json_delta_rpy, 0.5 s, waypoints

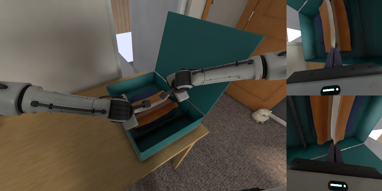R 599 -276 870, 55 -17 -82, 82 26 50, 3. L 514 -31 862, 55 -17 -82, -82 -27 -50, 4. Base. Head -11 45. Camera 150 -16 1341, 70 -14 -70, -20 -98 0

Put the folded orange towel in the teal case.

{"right": {"position": {"x": -15.6, "y": -5.7, "z": -13.7}, "rotation": {"roll": -0.1, "pitch": -0.7, "yaw": -0.1}, "grip": 0.04}, "left": {"position": {"x": -14.8, "y": -5.5, "z": -14.5}, "rotation": {"roll": 1.0, "pitch": -0.3, "yaw": 0.5}}, "head": {"pan": -0.1, "tilt": 0.1}}
